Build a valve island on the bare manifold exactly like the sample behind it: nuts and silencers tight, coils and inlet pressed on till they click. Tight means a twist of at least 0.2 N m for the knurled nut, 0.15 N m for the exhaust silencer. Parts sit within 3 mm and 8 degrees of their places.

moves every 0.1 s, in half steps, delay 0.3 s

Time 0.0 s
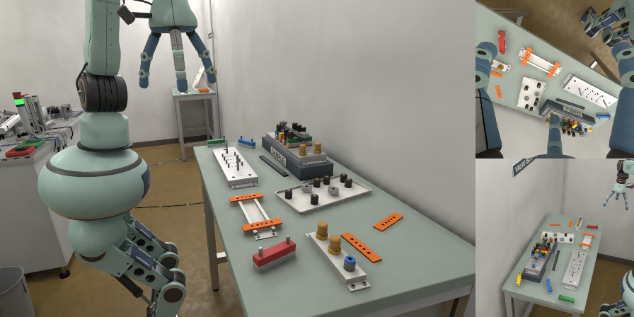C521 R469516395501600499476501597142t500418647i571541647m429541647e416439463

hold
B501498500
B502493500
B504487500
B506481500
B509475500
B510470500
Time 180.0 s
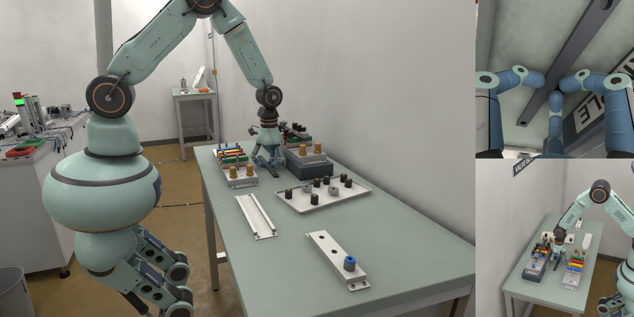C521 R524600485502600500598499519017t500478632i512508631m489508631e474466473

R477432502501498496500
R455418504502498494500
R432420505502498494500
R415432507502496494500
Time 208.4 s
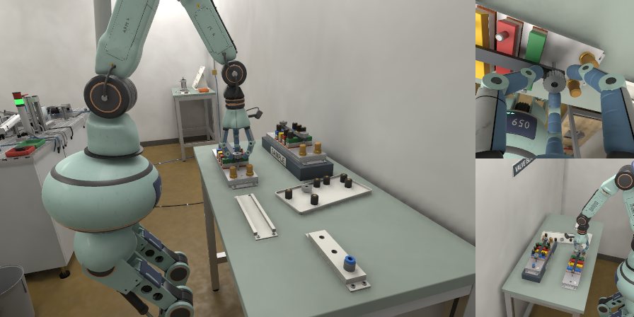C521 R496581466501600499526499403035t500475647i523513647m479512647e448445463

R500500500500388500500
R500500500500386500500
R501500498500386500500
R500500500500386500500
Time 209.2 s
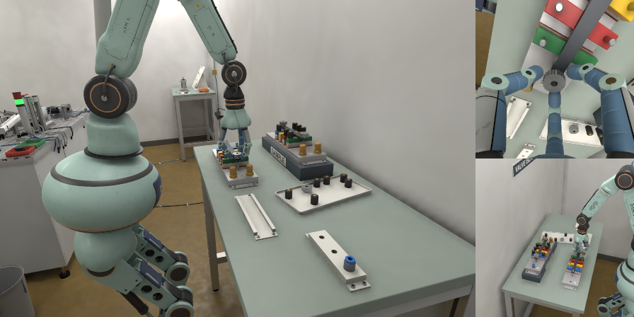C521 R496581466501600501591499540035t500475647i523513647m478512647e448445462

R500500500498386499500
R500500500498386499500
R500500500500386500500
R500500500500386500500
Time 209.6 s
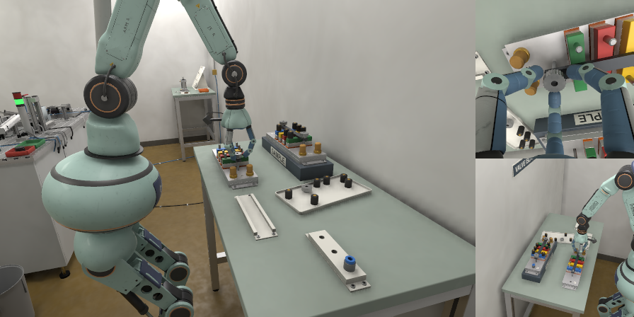C521 R496581466501600501530499595035t500475647i523513647m478512647e448445462

R500500500500384500500
R500500500500386500500
R500500500500386500500
R500500500500394500500
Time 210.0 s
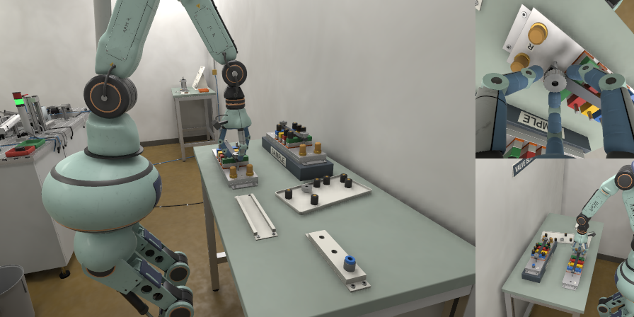C521 R496581466501600500446500584035t500475647i523513647m478512647e448445463

R500500500500434500500
hold
hold
hold
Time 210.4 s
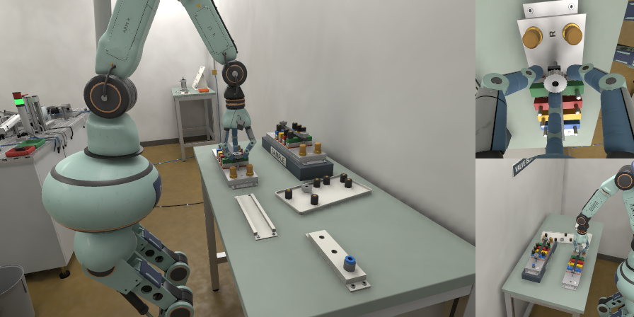C521 R496581466501600500402501521035t500475647i523513647m479512647e448445463

R500500500500502500500t500506500i495497500m504498500
R500500500500506500500
R500500500500512500500t500506500i495497500m504498500
R500500500500524500500t500506500i494497500m505497500
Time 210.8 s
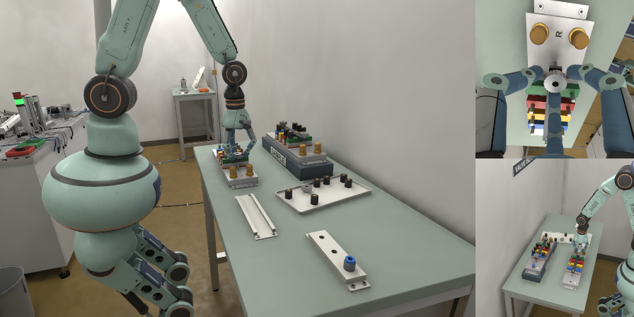C521 R496581466501600500402501518033t500476647i522512647m479512647e448445463

R500500500500560500500t500504499i495498498m503498499
R500500500500596500500t500508496i489495494m509494495
R500500500500614500500t500513493i483491490m515491491
R500500500500618500500t500514493i482490490m516490491
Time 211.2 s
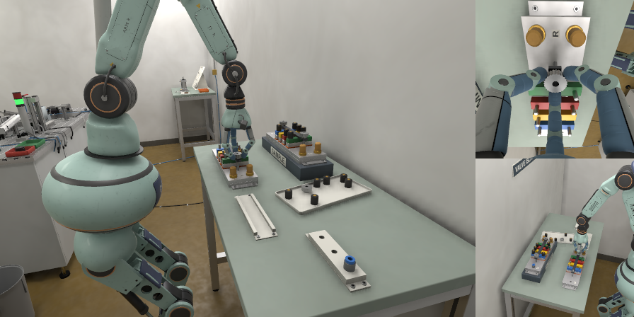C521 R496581466501600500409501541025t500481648i519510648m482511647e448445463

R500500500500618500500
R499500502500616500500i482491491
R499500502500614500500
R499498502500616500500
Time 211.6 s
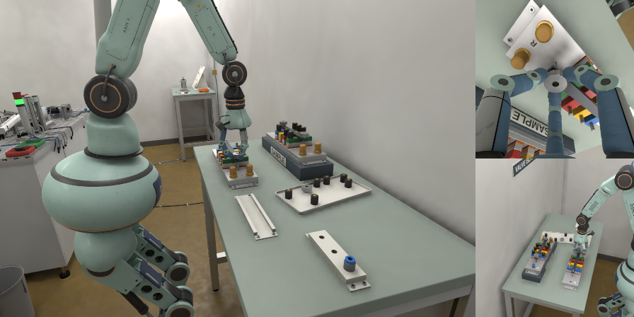C521 R496581466501600500472500596023t500481647i518510647m483510646e448445463

R502498501500618500500
R502500501500616500500
R501500502500616500500
R501498502500618500500
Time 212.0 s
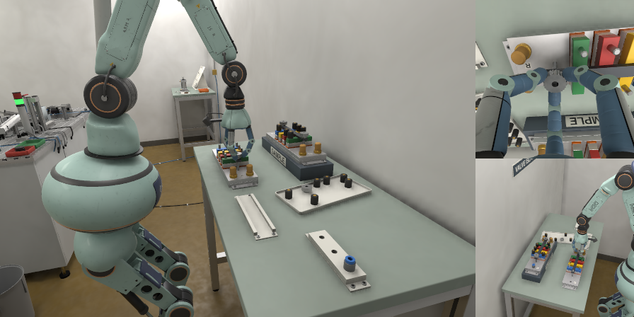C521 R496581466501600500556500583023t500481647i517510647m483509646e448445463

R502498501501618498500
R502500501501618498500
R502500501500616500500
R502498501500616500500
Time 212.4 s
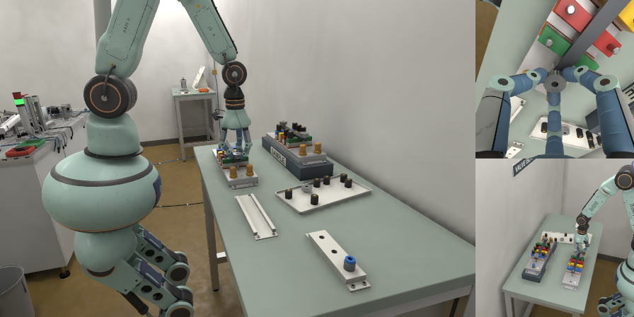C521 R496581466501600500599499510023t500481647i517510647m483509646e448445463

R502498501501616498500i484491491
R502500501501616498500
R502500501500616500500
R502498501500616500500
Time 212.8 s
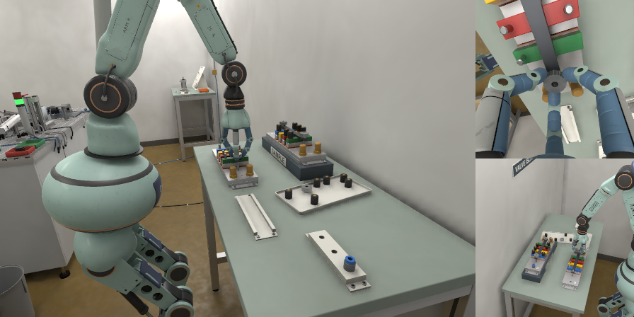C521 R496581466501600500571499430023t500481647i517510647m483509646e448445463

R502500501500614500500
R502500501500616500500
R500498500500616500500
R500500500498616499500
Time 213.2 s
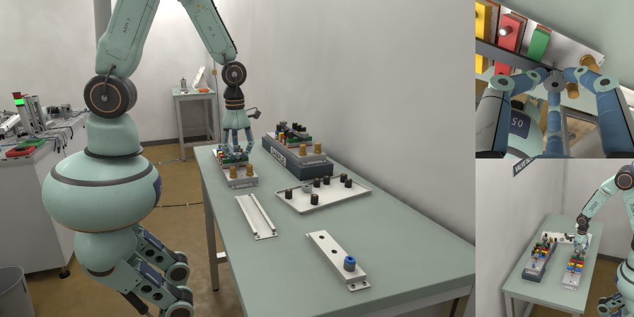C521 R496581466501600500492500400023t500481647i517510646m482509646e448445463

R500500500498616499500
R500498500500608500500
R500498500500566500500
R500500500500526500500
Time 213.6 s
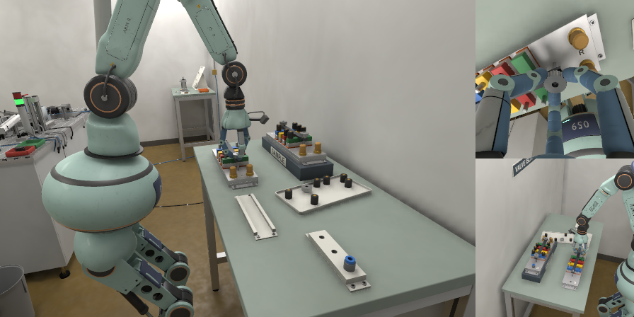C521 R496581466501600499418500443023t500481647i517510647m483510646e448445463

hold
hold
R500498500t500510495i488492494m512493494
R500496500t500503498i496497498m504498498
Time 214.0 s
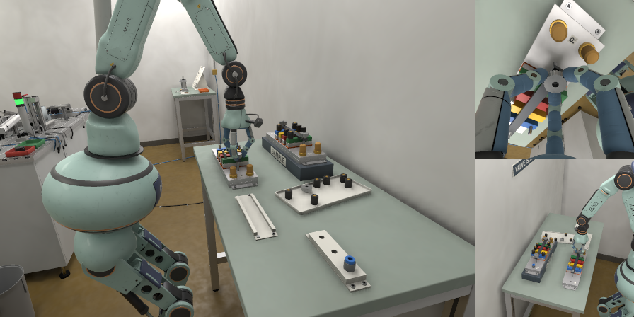C521 R496581466501600500405501470023t500481647i517510647m483510646e448445463

Rt500499500i501501500m499501500
R500494500t500497500i503502500m497502500
R500484500t500495500i504502500m496502500
R502474499500496500500t500491500i506504500m493504500
R510468493500472500500t500494500i504503500m496503500
R523466484500444500500
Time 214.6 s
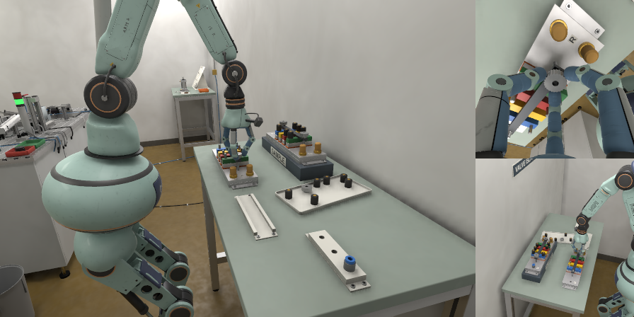C521 R496579466501600500405501470029t500478647i520512647m480511647e447444462

R542470468500422500500i501500500
R560478459500408500500
R567488455500402500500
R568494453500400500500
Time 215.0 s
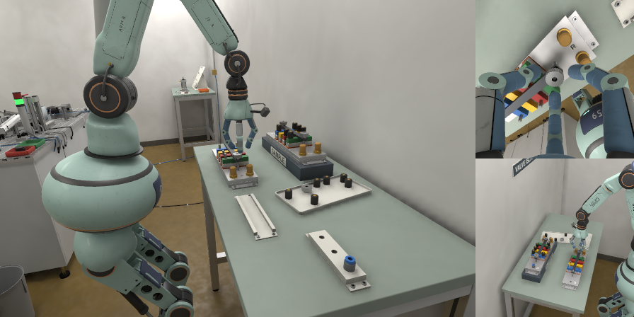C521 R501572462501600500423501437040t500472647i524514647m476514647e444443461

R568502451498400499500
R568508451499398498500
R565512454501400498500
R565516454500400500500
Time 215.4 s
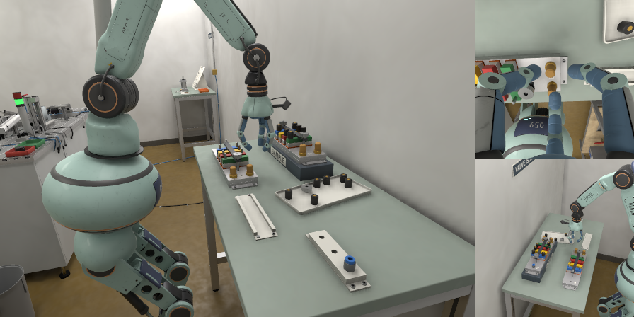C521 R516571452501600500486500401040t500472647i524514647m476514647e453447458

R565522454498398499500
R565528454499398498500
R560536457501400498500
R555542460500400500500
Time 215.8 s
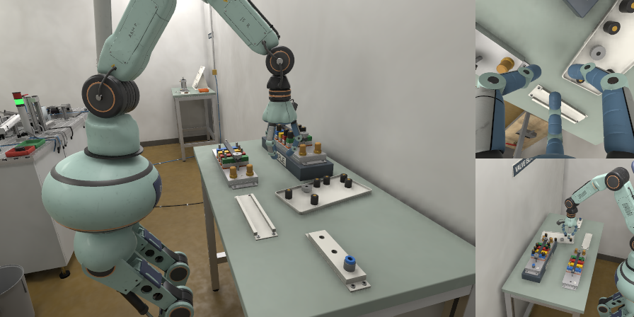C521 R530574442501600500558500419040t500472647i524514647m476514647e464455453

R544548469498408499500
R533552478499418498500
R518544487501436498500
R508532494501456498500
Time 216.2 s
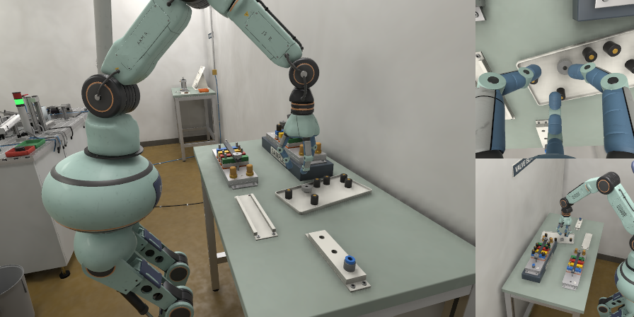C521 R542583433500600500598500479040t500472647i524514647m476514647e475466448

R502516499501478498500
hold
hold
hold
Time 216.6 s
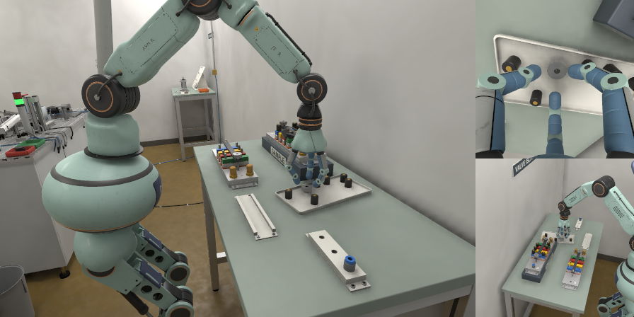C521 R545590431501600500599499514040t500472647i524514647m476514647e480471447

R499504504
R500506508498500501500
R500508508
R501510504
R500512500
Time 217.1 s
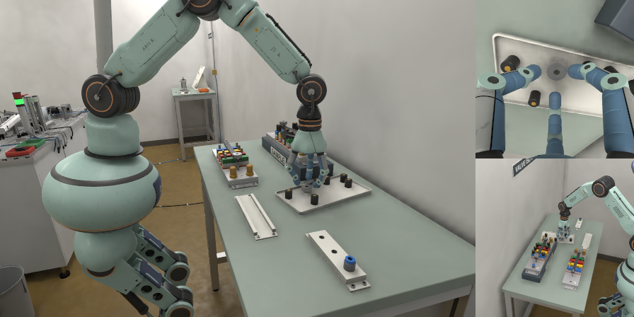C521 R545591432501600500599499514040t500472647i524514647m476514647e480471447

R500512500
R500510500
R500510500
R500512500
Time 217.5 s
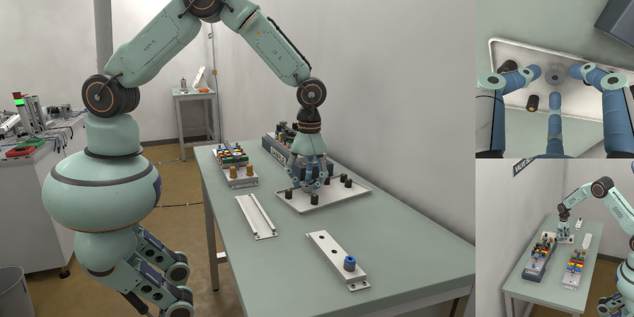C521 R545593433501600499599500514040t500472647i524514647m476514647e481473447

R500510500
hold
R500502500
hold
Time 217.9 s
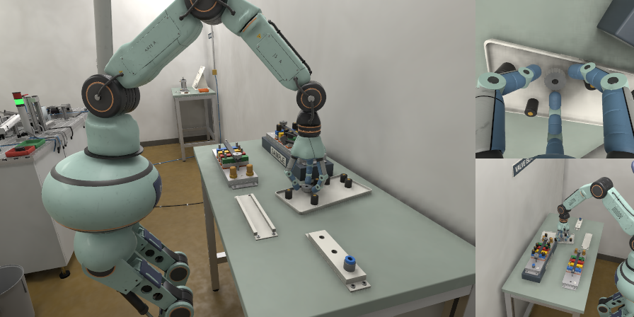C521 R545596433501600499599500514040t500472647i524514647m476514647e482474447

hold
Rt500505500i495497500m504497500
hold
Rt500505500i495497500m504497500
Rt500505500i495497500m504497500
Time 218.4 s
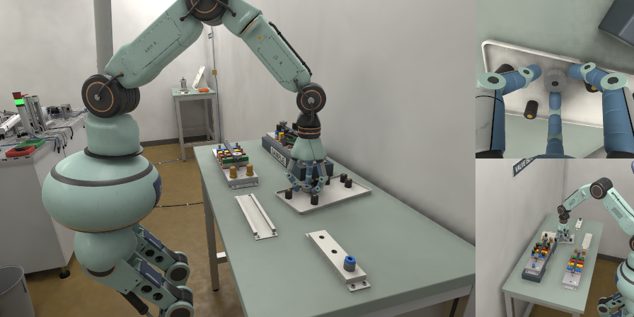C521 R545596433501600499599499514038t500473647i524513647m477514647e482474447

Rt500505500i495497500m504497500
Rt500505500i495497500m504498500
Rt500501499i497499498m502499499
Rt500506497i491495495m508496496
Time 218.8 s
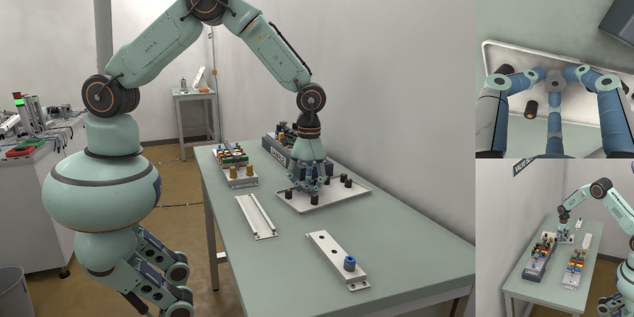C521 R545596433501600499599499514026t500479647i518510647m481511647e482474447

Rt500511494i485492491m514492492
Rt500513494i483490491m517491491
hold
hold
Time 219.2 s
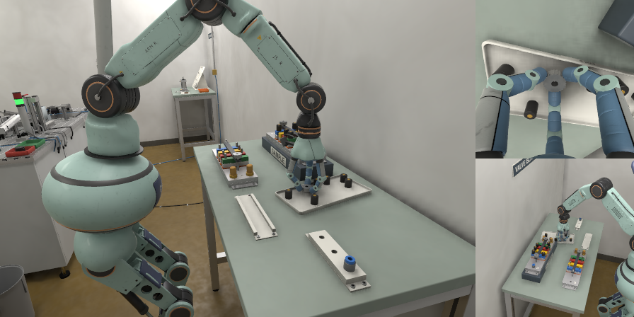C521 R545596433501600499599499514023t500481646i517509646m482510646e482474447

R500490500
R499478502500496500500
R493458509500472500500
R486440519500446500500
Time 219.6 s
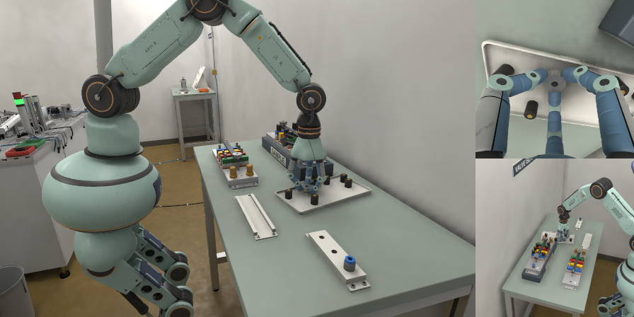C521 R545595433501600499599499514023t500481646i516509646m482510646e482473447

R471432537500424500500
R454432558500408500500
R444440571500400500500
R440452579499400502500
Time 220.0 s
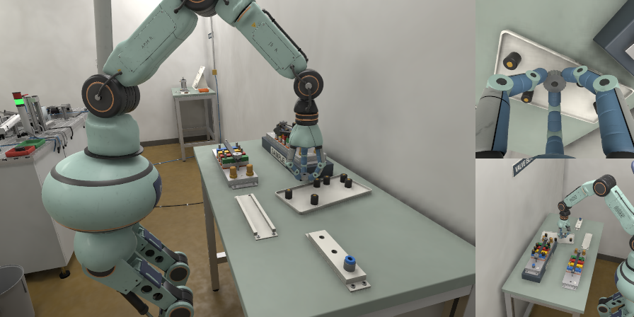C521 R541584437501600499588499548023t500481646i516509646m482510646e475465450

R437462584499400502500
R434470585501400502500
R433476587501398502500
R434480585499400502500
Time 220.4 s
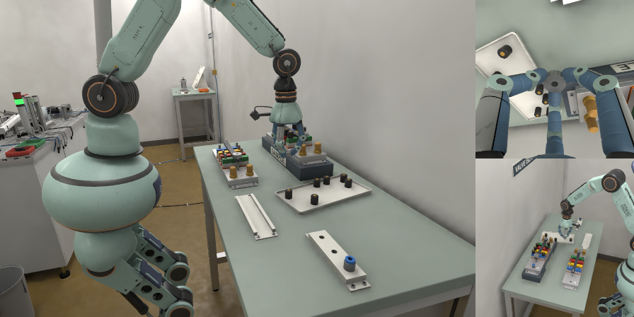C521 R529573454502600499531500595023t500481646i516509646m483510646e461453458

R433484587499400502500
R433488587501400502500
R433492587501400502500
R432496587502400501500
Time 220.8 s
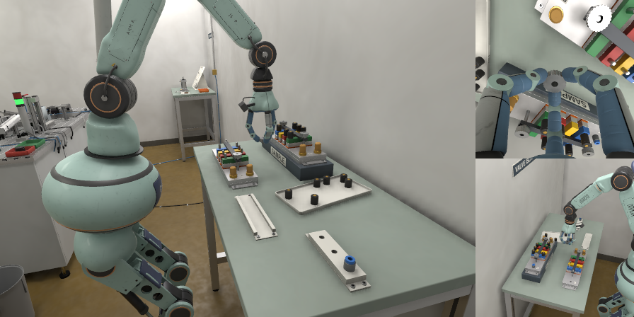C521 R514568473502600499456502590023t500481646i516509646m483510646e450446464

R431502588502400501500
R433508589501400502500
R437516584501402502500
R443524577502408501500
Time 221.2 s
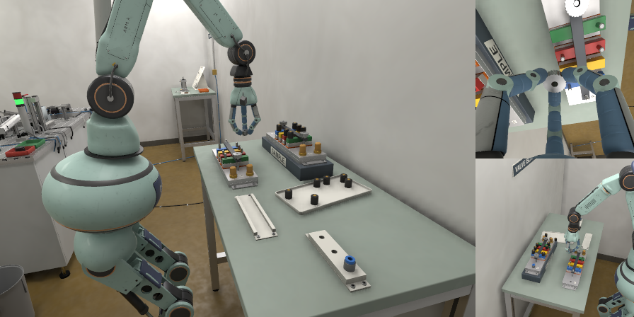C521 R499567492502600500406502535023t500481646i516509646m483510646e441442469

R457534556502426501500
R474536534501446502500
R489526516501472502500
R498514506
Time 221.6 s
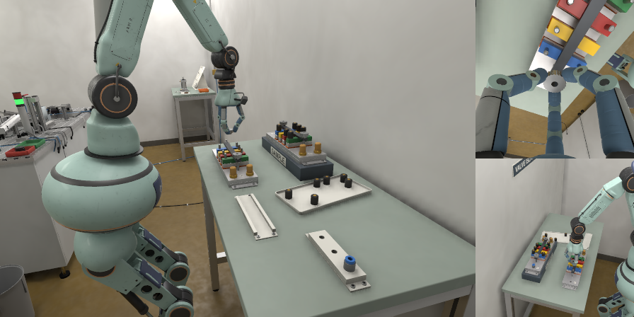C521 R486572508502600500405502469023t500481646i516509646m483510646e440443474

hold
hold
hold
R500500500501500498500
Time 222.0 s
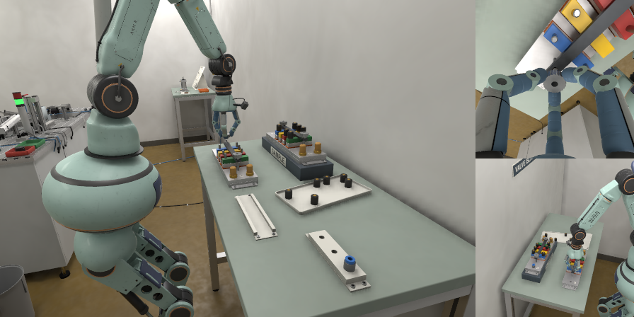C521 R485576510501600501410501457023t500481646i516509646m483510646e443445476

R498502499501498498500
R498506499
R500510500
R500510500
R500510500
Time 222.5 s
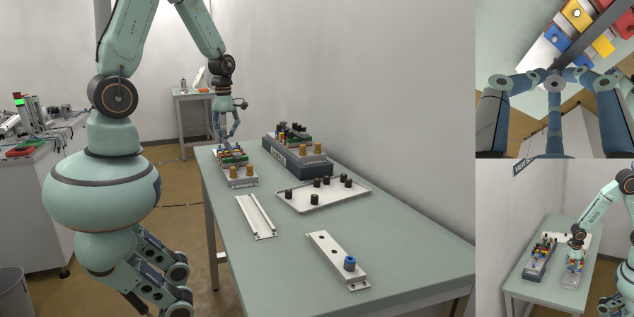C521 R485576510501600501410502457023t500481646i516509646m483510646e443445477

R500512500
R500512500
hold
R500500500
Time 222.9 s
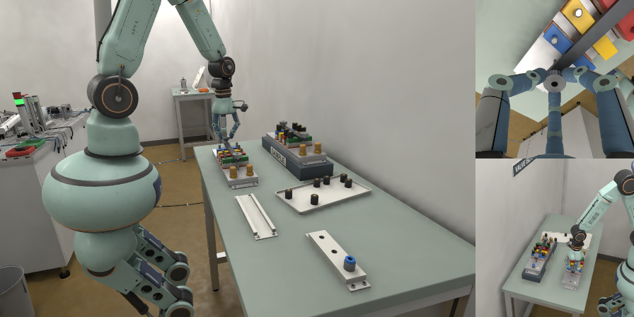C521 R485579510501600501410502457023t500481646i516509646m483510646e444446478

hold
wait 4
R500500500500502500500
R500500500500516500500
R500500500500536500500
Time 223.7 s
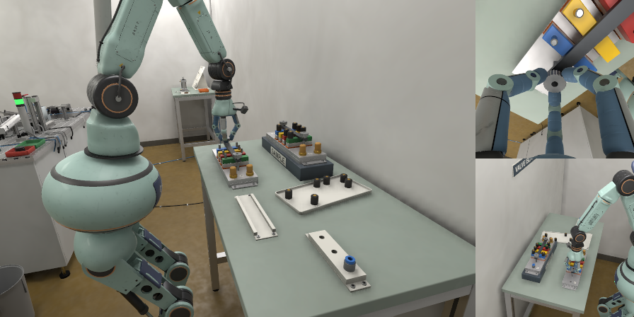C521 R485580510501600501410502457022t500481646i517509646m483510646e445446478

R500500500500570500500
R500500500500600500500m515490492
R500500500500612500500
R500500500500614500500
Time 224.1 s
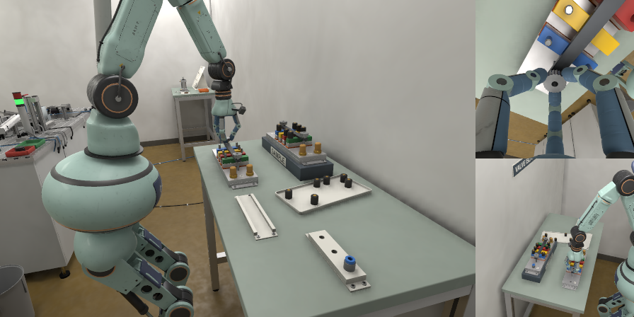C521 R485580510501600501401502485023t500481646i517509646m483510646e445446478

R500500500500616500500
R500500500500616500500
R500500500500614500500
R499500502500616500500
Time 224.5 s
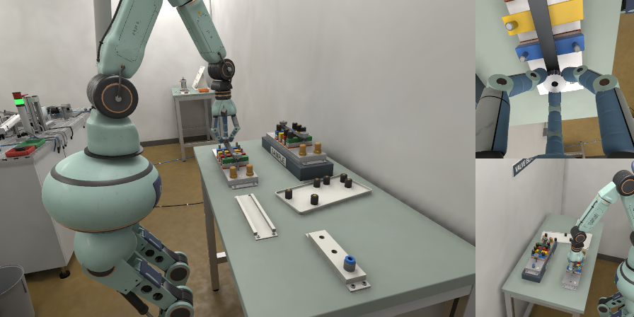C521 R485580510502600500424501565023t500481646i517509646m483510646e445446478

R501500502500614500500
R502500501500614500500
R502500501500616500500
R502500501500616500500
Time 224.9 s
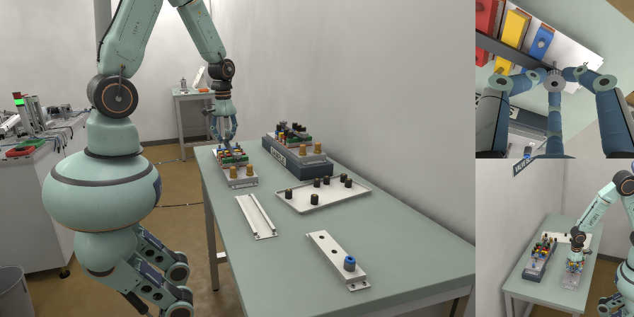C521 R485580510501600500499500600022t500481646i517509646m483510646e445446478

R502500501500616500500
R502500501500616500500i483492491m514490492
R502500501500614500500
R502500501500614500500
